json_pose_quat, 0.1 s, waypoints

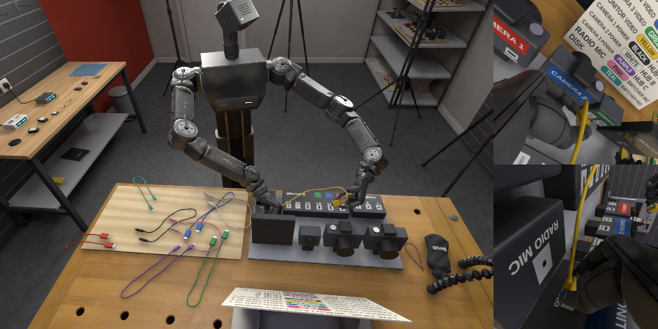R 625 54 59, 74 -18 -65, 23 97 -1, 7, tips 13 25 105, 13 52 105, 5 37 53, -8 36 47, -18 35 43. L 657 284 171, 1 -95 -30, -79 -19 58, 7, tips 13 -26 104, 13 -53 105, 5 -37 53, -9 -36 47, -18 -35 43. Base. Camera 1209 -116 925, -73 10 -68, 17 99 -4
{"right": {"position": [0.625, 0.054, 0.059], "rotation": [0.417, 0.105, 0.901, -0.054], "gripper": 0.007, "thumb": [0.013, 0.025, 0.105], "index": [0.013, 0.052, 0.105], "middle": [0.005, 0.037, 0.053], "ring": [-0.008, 0.036, 0.047], "little": [-0.018, 0.035, 0.043]}, "left": {"position": [0.657, 0.284, 0.171], "rotation": [0.530, 0.724, -0.352, 0.265], "gripper": 0.007, "thumb": [0.013, -0.026, 0.104], "index": [0.013, -0.053, 0.105], "middle": [0.005, -0.037, 0.053], "ring": [-0.009, -0.036, 0.047], "little": [-0.018, -0.035, 0.043]}, "base": [0.000, 0.000, 0.000]}

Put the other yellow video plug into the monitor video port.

{"right": {"position": [0.628, 0.053, 0.059], "rotation": [0.417, 0.103, 0.901, -0.054], "gripper": 0.000, "thumb": [0.015, 0.046, 0.098], "index": [0.016, 0.033, 0.097], "little": [-0.018, 0.034, 0.043]}, "left": {"rotation": [0.528, 0.724, -0.354, 0.268], "gripper": 0.000, "thumb": [0.015, -0.045, 0.097], "index": [0.016, -0.035, 0.099], "middle": [0.005, -0.036, 0.054], "little": [-0.017, -0.033, 0.044]}}
